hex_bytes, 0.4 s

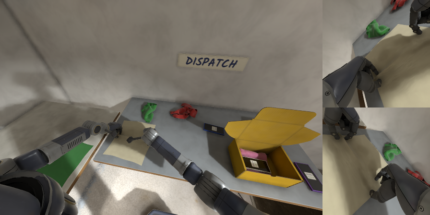R -86 670 417, 0 100 0, -20 0 98, 20, tips 15 22 124, 15 70 125, 7 44 74, -10 41 66, -22 39 59. L -291 671 462, 0 100 0, -35 0 -94, 5, tips 15 -33 123, 16 -63 123, 6 -44 71, -10 -40 63, -21 -39 57. Base. Head 10 42. Camera 685, 0 67 74, 100 0 0

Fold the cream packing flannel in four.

800800800800800800E137FF8488018027A7801800800800800800800800800800800800800800800800FFF7FC7EA80480081F8038018017C68027FD7CA7FF7F97DE800800800800800
